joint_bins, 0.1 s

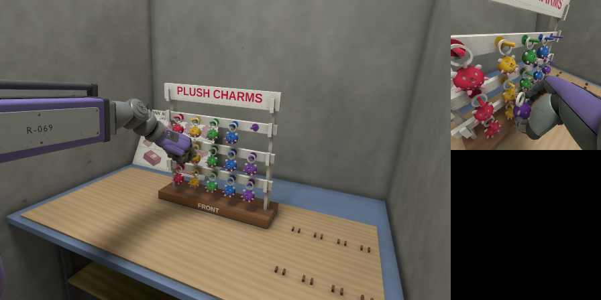R joints -8 85 9 -33 -48 94, 694 31 216, 47 26 -84, 49 -87 1, 31, tips 15 24 121, 24 70 123, 6 69 123, -8 28 64, -17 31 56. Torso joints 695. Base. Camera 16 -500 515, 84 46 -30, 49 -87 4

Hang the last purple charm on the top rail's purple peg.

135 131 129 129 125 127 44 128 128 128 128 128 128 128 128 128 128 128 128 128 128 128 128 128 128 128
